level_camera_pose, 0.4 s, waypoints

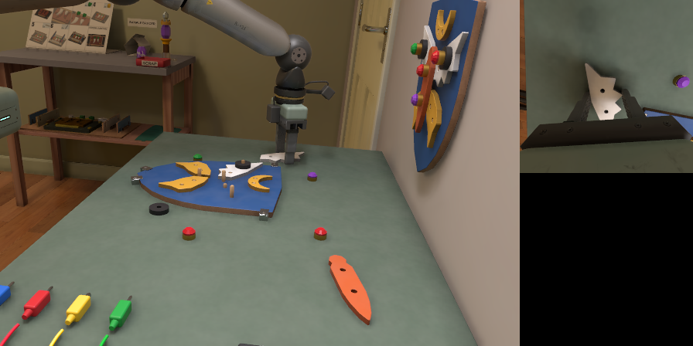R 76 319 962, 0 100 -1, 29 -1 -96, 54. Camera 332, 2 36 93, 100 -6 0
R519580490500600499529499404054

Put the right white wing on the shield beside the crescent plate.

R519574489500600499526499403053
